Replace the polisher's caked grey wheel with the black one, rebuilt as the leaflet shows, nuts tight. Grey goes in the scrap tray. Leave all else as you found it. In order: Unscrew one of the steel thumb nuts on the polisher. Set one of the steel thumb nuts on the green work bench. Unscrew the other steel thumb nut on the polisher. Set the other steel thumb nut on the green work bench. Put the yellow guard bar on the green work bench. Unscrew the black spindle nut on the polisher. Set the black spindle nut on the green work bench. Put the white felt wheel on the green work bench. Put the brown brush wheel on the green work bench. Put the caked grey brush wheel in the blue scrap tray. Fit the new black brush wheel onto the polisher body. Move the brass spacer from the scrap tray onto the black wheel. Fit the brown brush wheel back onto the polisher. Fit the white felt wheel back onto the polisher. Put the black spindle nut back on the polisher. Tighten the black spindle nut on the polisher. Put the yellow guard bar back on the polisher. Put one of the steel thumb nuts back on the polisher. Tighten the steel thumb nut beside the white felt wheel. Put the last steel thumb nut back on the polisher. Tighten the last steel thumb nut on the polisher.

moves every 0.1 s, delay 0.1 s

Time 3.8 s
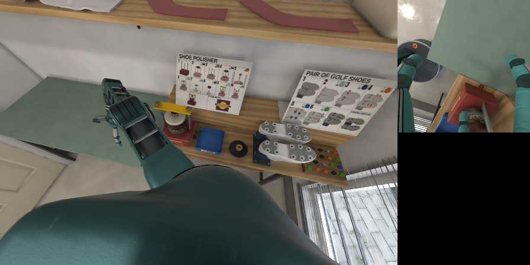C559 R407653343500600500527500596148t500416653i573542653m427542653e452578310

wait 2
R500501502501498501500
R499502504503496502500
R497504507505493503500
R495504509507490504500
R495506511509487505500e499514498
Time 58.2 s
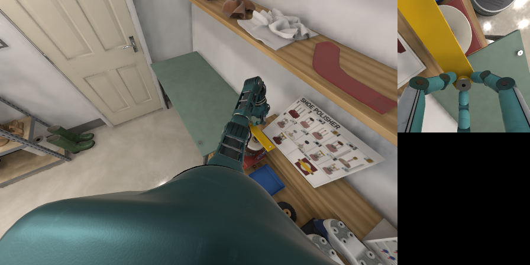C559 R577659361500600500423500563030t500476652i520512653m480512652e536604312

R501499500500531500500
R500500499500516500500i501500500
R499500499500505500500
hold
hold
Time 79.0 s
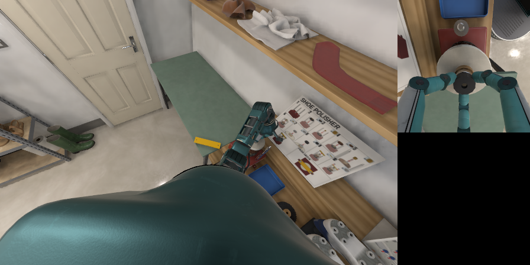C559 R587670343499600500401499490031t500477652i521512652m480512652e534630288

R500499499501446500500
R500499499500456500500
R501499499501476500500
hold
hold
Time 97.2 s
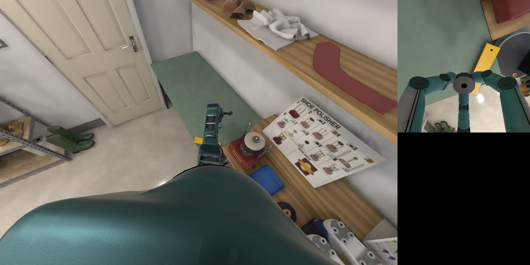C559 R528693379500600499456499410031t500477652i521512652m480512652e512629298

Ri483488491
Ri483488491
R500500500i483488491
R500504500i483488491e500503500
R500510500i483488491e500509500
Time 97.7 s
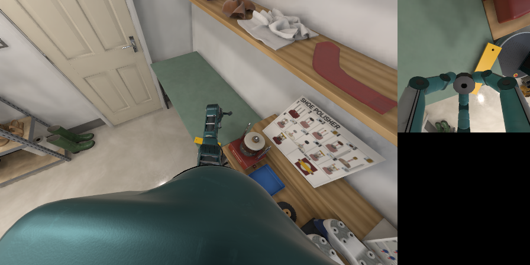C559 R528693379500600500456500410031t500477652i521512652m480512652e512629298

R500517500i483488491e500517500
R500523500i483488491e500521500
R500527500i483488491e500521501
R500525500i483488491e500520501
R500521500i483488491e500520500
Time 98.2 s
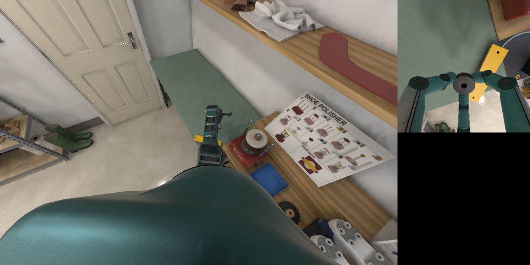C559 R528695379500600500456500410031t500477652i521512652m480512652e512629298

R500518500i483488491e500521500
R500519500i483488491e500521500
R500522500i483488491e500521500
R500521500i483488491e500521500
R500520500i483488491e500521500
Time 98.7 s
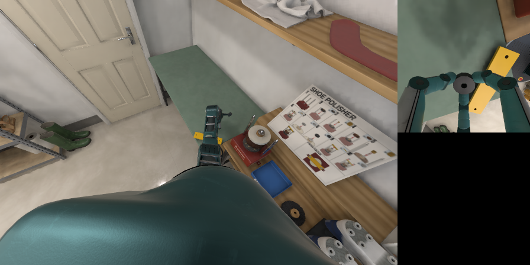C559 R528695379500600500456500410031t500477652i521512652m480512652e512627298

R500519500i483488491e500521500
R500520500i483488491e500521500
R500518500i483488491e500522500
R500513500i483488491m516492491e500520499
Ri483488491m516492491
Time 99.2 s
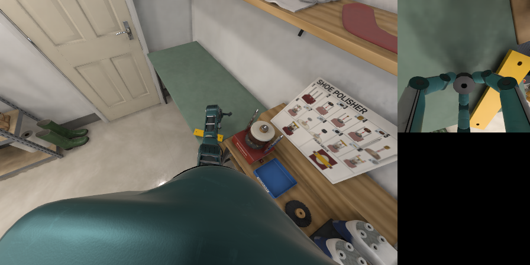C559 R528694379500600500456500410031t500477652i521512652m480512652e512629298

Ri483488491m516492492
Ri483488491m516492492
Ri483487491m516492492
Ri483487491m516492492
R500501500i484487491m516492492
R500505501500499500500i484487491m516492492
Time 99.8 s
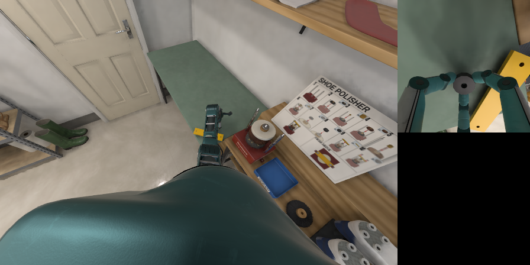C559 R528693379500600500456500410031t500477652i521512652m480512651e512629298

R500508501i484487491m516492493
R500508501i484487491m516492493
R500507500i484487491m516492493
Ri484487491m516492492
Ri484487491m516492492
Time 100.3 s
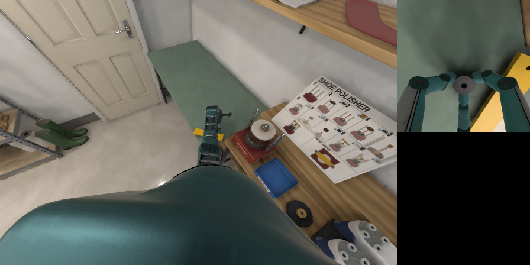C559 R528697379500600500457500410031t500477652i521512652m480512651e512628299

Ri484487491m516492492
Ri484487491m516492492
Rt500509496i488491494m512494495
Rt500503499i496497499m503498499
R500499500t500499500i501500500m499500500
R500498500t500499500i501501500m499501500
R500495500t500498500i501501500m499501500
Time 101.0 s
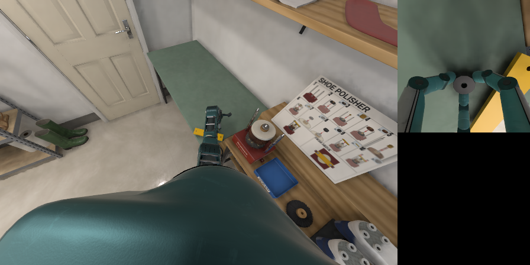C559 R528697379500600500457500410034t500475652i523513653m478513652e512628299

R499482501500501500500t500498500i502501500m498501500
R499468503500503500500t500494500i505503500m495503500
R498456508500506500500t500494500m494503500
R501450510500508500500t500495500
R511449508500508500500
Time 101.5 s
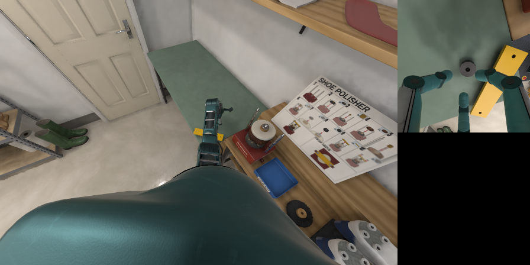C559 R527680382500600500451501413048t500468653i528516653m473516652e511626301

R522452502500508500500
R531456495499508500500
R536459491499508500500
R538460488499508500500
R538462485499508500500
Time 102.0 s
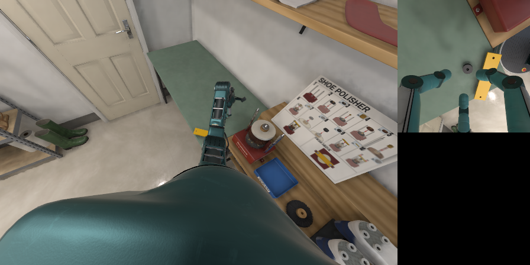C559 R543657380500600500439500421049t500467653i528516653m472516652e518621305

R538464483500508500500
R538465482500508500500
R537465481499508500500
R537464480499508500500
R537465478500508500500
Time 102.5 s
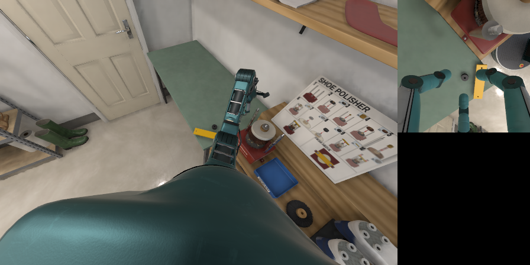C559 R562638370500600500428500431049t500467653i528516653m472516652e529616306

R536465476500507500500
R534465475499507500500
R534465473499507500500
R532467471499507500500
R530472468500507500500
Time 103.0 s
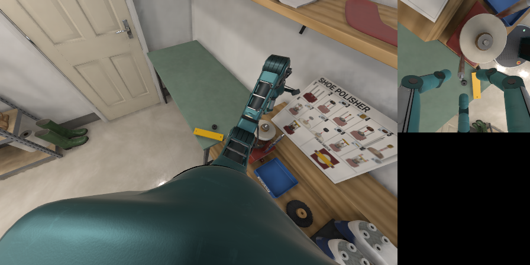C559 R580620356500600500419500441049t500467653i528516653m472516652e542609306

R523489465500507500500
R516510466499506500500
R507533477499506500500
R501545489499506500500
R498548497499505500500
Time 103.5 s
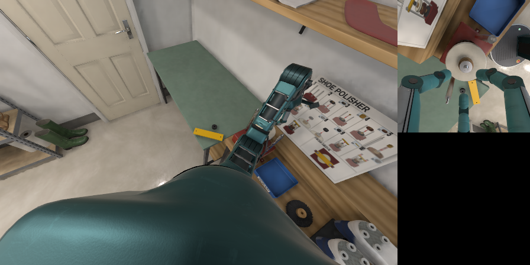C559 R587627343500600500413500451049t500467653i528516653m472516652e544617298

R499543500
R500534500
R500525499
R500513500
R500505500
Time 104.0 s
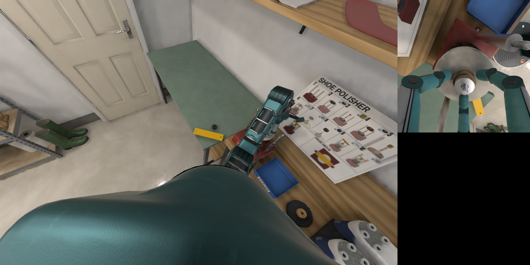C559 R587643343500600500412499452049t500467653i528516653m472516652e540624292

hold
hold
Rt500503500i497498500m502499501
Rt500505500i495497500m503498501
Rt500505500m504498500
Rt500505500i495497500m505497500
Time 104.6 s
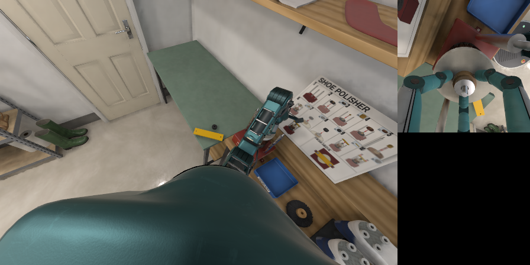C559 R587643343500600500412500452042t500471652i525514653m474515653e540624292

Rt500505500i499500500m505497500
Rt500505500m501500500
R500501501t500504498i494496497m506497497
Rt500509496i486492494m513492494
Rt500514493i479488490m520489490
Rt500514494m520489491
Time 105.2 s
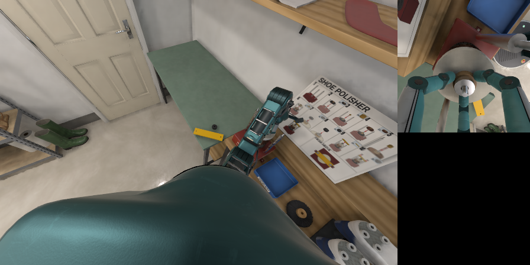C559 R587643343500600500412500452037t500475652i524514652m476514652e540624292

R500496500
R500483500
R500467500
R499454501
R498447502500498500500
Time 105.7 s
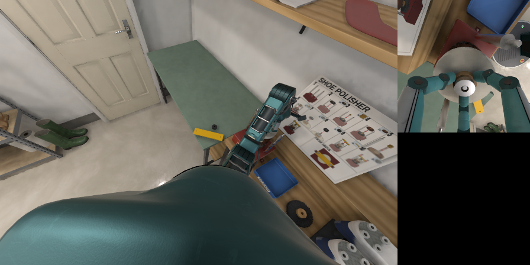C559 R587635343500600500412500452036t500476652i523513652m476514652e543619296

R495444505500496500500
R491446510500495500500
R484452519500494500500
R478460527500493500500
R473472535500494500500
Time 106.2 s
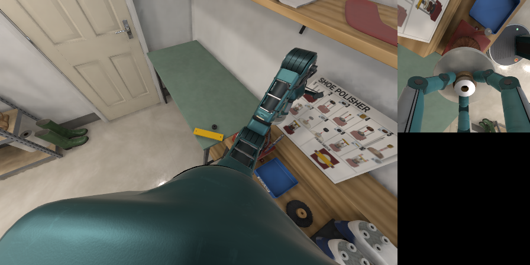C559 R583610347500600500415500447036t500476652i523513652m476514652e546606305

R471485541500494500500
R471503543500494500500
R474517542500493500500i480489491m520490491
R478531538501494500500i480489491m520490491
R483539533501494500500i480489491m520490491
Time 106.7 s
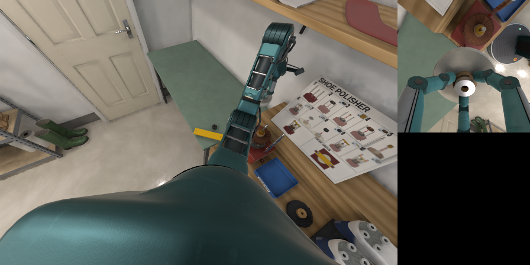C559 R568608369500600499423499436036t500476652i523513652m476514652e535597316

R487546527501494500500i480490491m520490491
R490549522501493500500i480490491m520490491
R492552517501493500500i480490491m520490491
R493554513501494500500i479490491m520490491
R493554510501494500500i479490491m520490491
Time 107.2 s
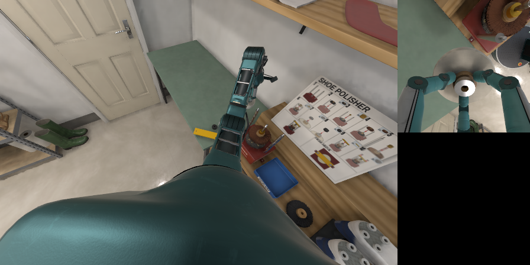C559 R562629381500600499430499428036t500476652i523513652m476514652e530604315

R492555507501494500500i479490491m520490491
R490555505501493500500i479490490m520490490
R489555503501493500500i479490490m520490491
R488554502501494500500i479490490m521490491
R487554500501494500500i479490490m521491491
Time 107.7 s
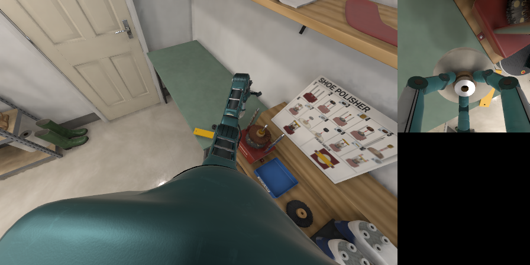C559 R557657385500600499439499421036t500476652i523513652m476514652e526613310

R487554500501493500500i479490490m521491491
R489552500501494500500i479490490m521491491
R493546500501495500500i479490490m521491491
R497537500501496499500i479490490m521491491
R500525500i479490490m521491491
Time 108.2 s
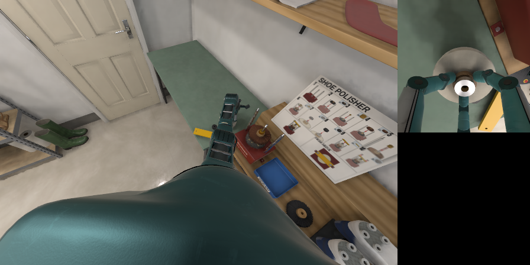C559 R551686385500600500449500414036t500476652i523513652m476514652e524616308

R500514500i479490490m521491491
R500505500500500500500i479490490m521491491
Ri479490490m521491491
Ri479491491m521491491
Ri479491491m521491491
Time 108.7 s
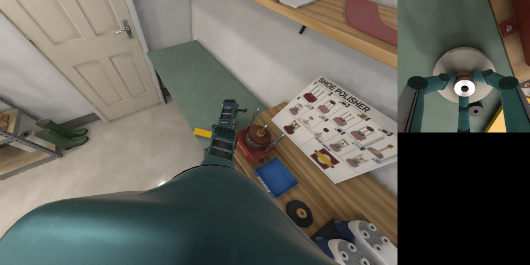C559 R551692386500600500450500414036t500475652i523513652m476514652e524614310

Rt500509496i485493494m515494494
Rt500503499i495498499m505498499
Rt500499500i501500500m499500500
R500499500t500499500i501501500m499501500
R500495500t500498500i501501500m499501500
R500481500500501500500t500498500i502501500m498501500
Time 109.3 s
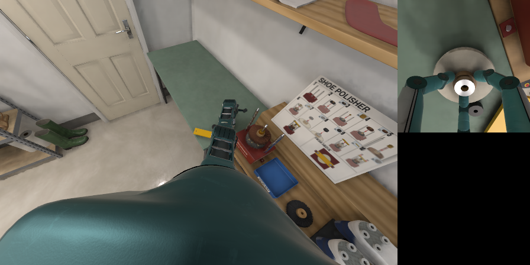C559 R551691386500600500450500414041t500473652i525515653m474515653e524614310

R500465499500503500500t500495500i504502500m496502500
R498453497500507500500t500495500m497502500
R496447494500511500500m499501500
R494444491500512500500
R494444488499511501500
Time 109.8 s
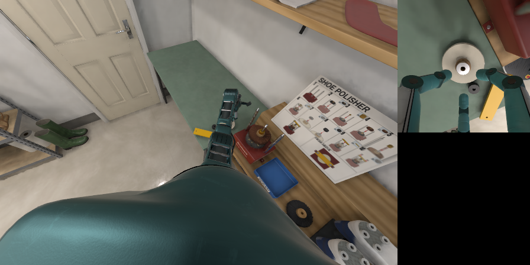C559 R550668384501600501438501421050t500468652i529517653m471517653e522620306

R496444485499511501500
R499444483499511500500
R503446481499510500500
R508447479499509500500
R515449478499509500500
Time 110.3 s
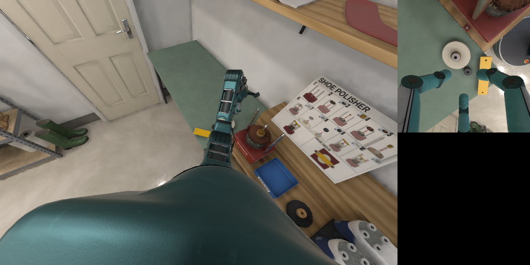C559 R550639374501600501425501434050t500467652i529517653m471517653e522617308

R521451478499508500500
R526454477498507501500
R531456476498507501500
R534459475499507500500
R536464474500506500500
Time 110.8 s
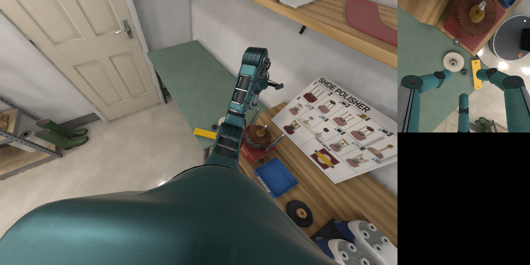C559 R562618363500600501418500443050t500467652i529517653m471517653e530610311

R539471471500505500500
R541481469499504500500
R538501468499504500500
R532522471500504500500
R522541478500503500500
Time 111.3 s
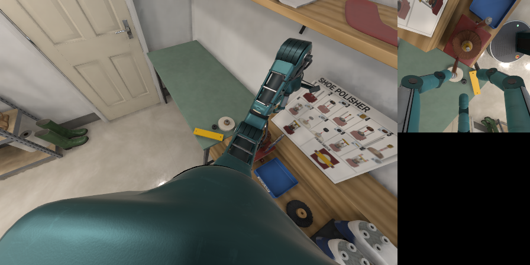C559 R583612347500600501413500451050t500467652i529517653m471517653e545607305

R512550486500502500500
R505553493
R502550497500501499500
R501546499
R500542500
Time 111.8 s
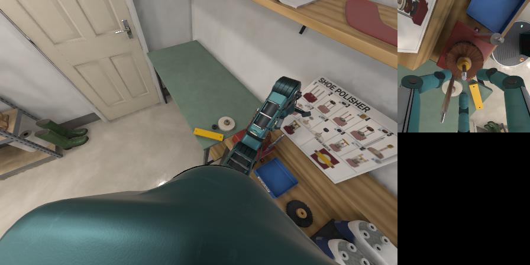C559 R587637342500600500412500453050t500467652i529517653m471517653e541622294

R500540501500500500500
R500538500
R500533500
R499525500
R499514500
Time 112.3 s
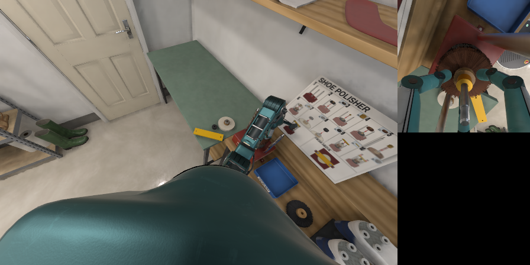C559 R587655343500600500412500453050t500467652i529517653m471517653e537629288

hold
hold
hold
Rt500503501i496498500m503498500
Rt500504500i495497500m505497500
Rt500505500
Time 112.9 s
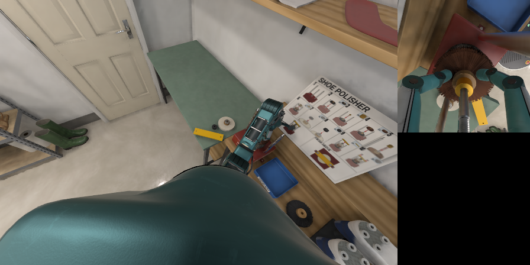C559 R587656343500600500412500453045t500470653i527516653m473515653e536629287

Rt500506500i495497500m505497500
Ri495497500m505497500
Rt500501499i498499499m502499499
Rt500506497i491495496m509495496
Rt500513494i484491492m516491492
R501497500t500516493i480488490m520489490
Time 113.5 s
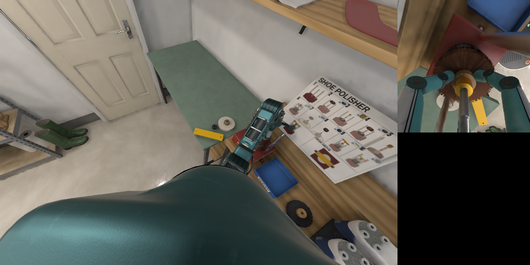C559 R587656343500600500412500453038t500473652i524514652m477514652e536629287

R501483500t500515494
R501467501
R500453500
R500447500
R500443500
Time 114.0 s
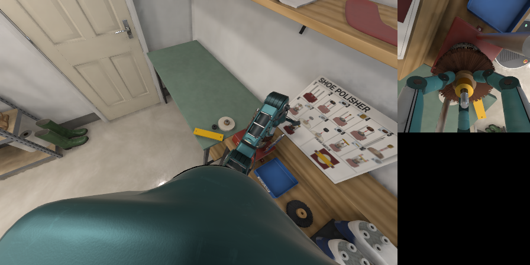C559 R587642343500600501412501453036t500474652i523514652m477513652e540623293

R499443501500498500500
R495444504500495500500
R489447508499493500500
R479455516499492501500
R469468524500492501500
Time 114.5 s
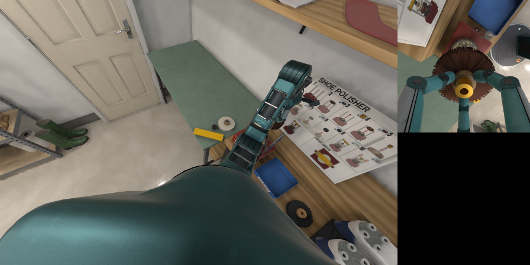C559 R584614345501600500415501447036t500474652i523514652m477513652e545608304

R462486531500492500500
R460502535500492500500
R461515535500492500500
R463522533500491500500
R464528531500491500500
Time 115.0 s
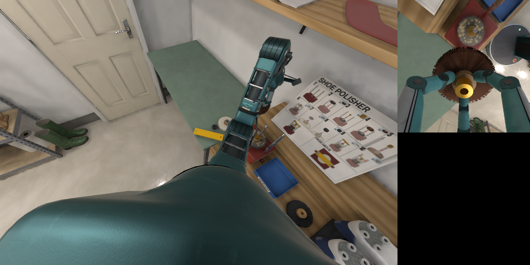C559 R565613361500600500424500435036t500474652i523514652m477513652e533607312

R464530530501491500500
R465532528501491500500
R465533527501491500500
R465535526500491500500
R465536524500491500500
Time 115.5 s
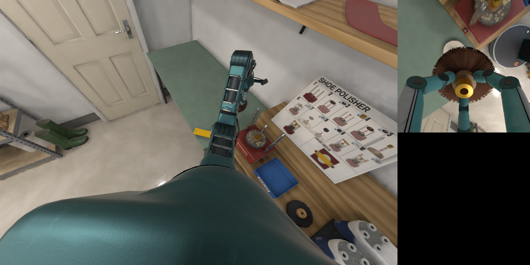C559 R546629376500600500436500423036t500474652i523514652m477513652e521612312

R465536522501490500500
R465537520501490501500
R465537518501490501500
R465539516501491500500
R465540514501490500500
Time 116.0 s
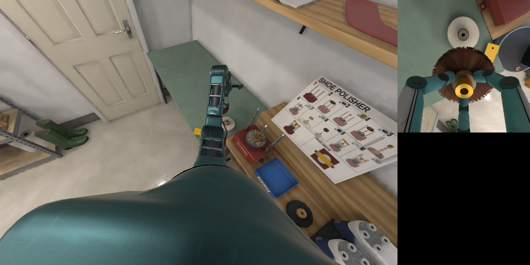C559 R528649387500600500450499413036t500474652i523514652m477513652e511616311

R466541512501490500500
R468543509501490500500
R471545506500490500500
R476548504500490500500
R482548503501490500500
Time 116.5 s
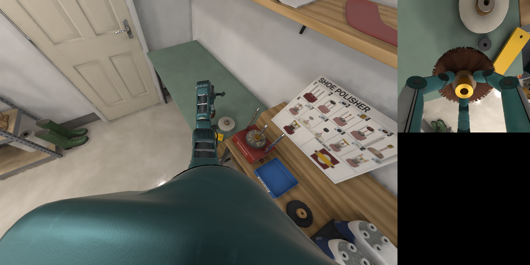C559 R511672392500600499467499406036t500474652i523514652m477513652e505617310

R490544501501491501500
R496536500501494501500
R500524500501497500500
R501514501
R501505501
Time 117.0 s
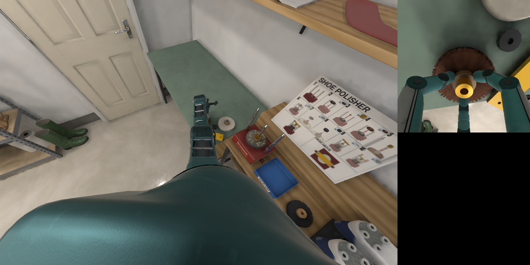C559 R507691393500600500477500403036t500474652i523514652m477513652e504614313

hold
hold
Rt500510496i486492494m514492494
R500499500t500503499i496498499m504498499
R500498500t500499500i501500500m499500500
R500497500t500499500i501501500m499501500
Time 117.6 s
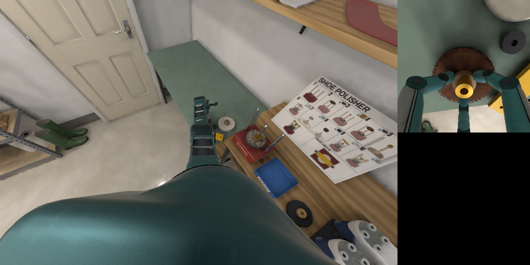C559 R507692393500600500477500403038t500473652i524514652m476514652e504614313

R500489500t500498500i501501500m499501500
R500481499t500498500i501501500m498501500
R500480499t500497500i502501500m497501500
R500484500t500497500
R500491500
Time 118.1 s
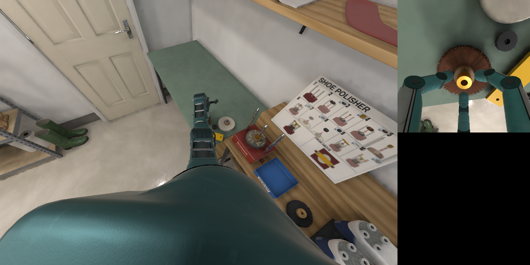C559 R507685393500600500477500403044t500470652i527515653m474515653e504617310

hold
hold
Rt500499500
R500499500t500485500i491495500m494504500
Rt500484501
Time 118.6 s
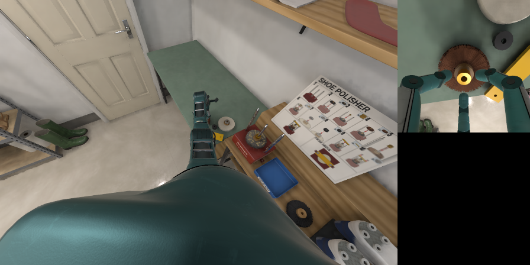C559 R507683393500600500477500403049t500465652i526515653m472516653e504617310

Rt500487500i485492494
Ri486492493
Ri486492493
Ri487492491
Ri487493491
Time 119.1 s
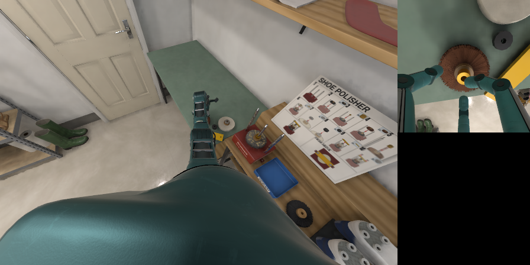C559 R507683393500600500477500403045t500452652i505503644m467519653e504617310

Ri488493490
Ri489493489
Ri489494488
Ri490494488
Ri491495487
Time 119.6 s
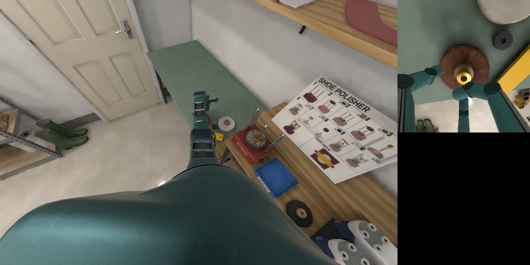C559 R507683393500600500477500403050t500452652i489494629m467519653e504617310

Ri493496488
R501499499i495497490
R503496493502505500500i497498492
R507492486504510501500t500502499i499499493
R514491480506514501500t500504498i500500494
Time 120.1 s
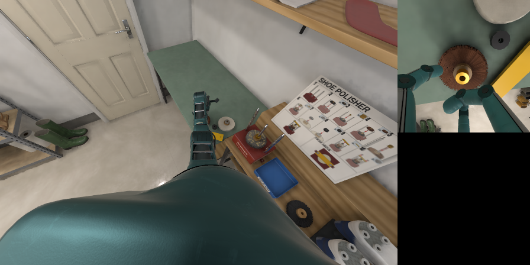C559 R508682391500600502473502404057t500452652i480489613m467519653e504619308

R520491477507516501500t500503498i500500494
R523493476507517500500i500500494
R525494477507517500500t500502498i501500494
R525494478507518501500t500502498i501500494
R524493479507518501500t500503498i501501495
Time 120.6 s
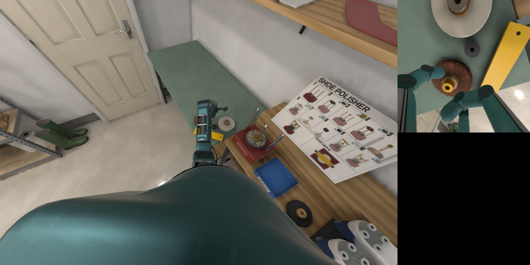C559 R520677379501599516444514419053t500457649i481489603m467519653e507635290

R524492478507517500500t500503498i501500496
R523492477507517500500t500504498
R522492477507517500500t500504498
R522492477507517501500t500503498
R521491476507517501500t500502499
